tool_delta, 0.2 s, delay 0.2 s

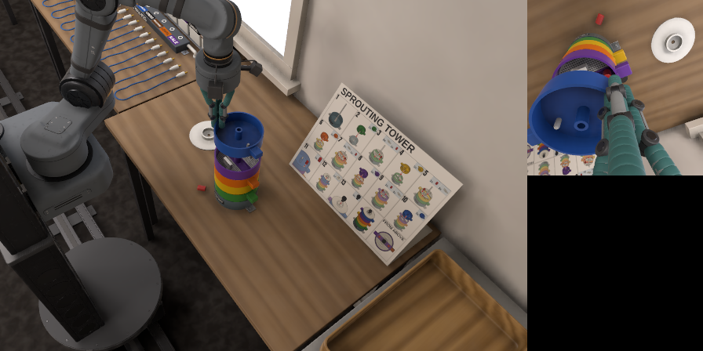R -51 835 786, 0 100 0, -84 0 54, 6. Base. Camera 1092, 6 80 60, 100 -8 0

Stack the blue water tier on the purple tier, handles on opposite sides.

R500500512501499500495 B500500500
